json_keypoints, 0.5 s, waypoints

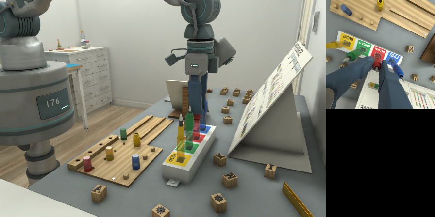R 744 -35 119, 0 2 -100, -9 100 2, 20. Base. Camera 915 -613 336, -40 85 -34, 91 42 -2
{"arm": {"points": [744.6, -37.7, 239.5, 746.1, -54.6, 119.0, 742.4, -15.2, 120.0]}, "base": [0.0, 0.0, 0.000]}

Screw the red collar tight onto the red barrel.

{"arm": {"points": [748.4, -40.6, 238.9, 740.6, -52.2, 118.5, 758.4, -23.4, 119.4]}, "base": [0.2, -0.2, 0.000]}
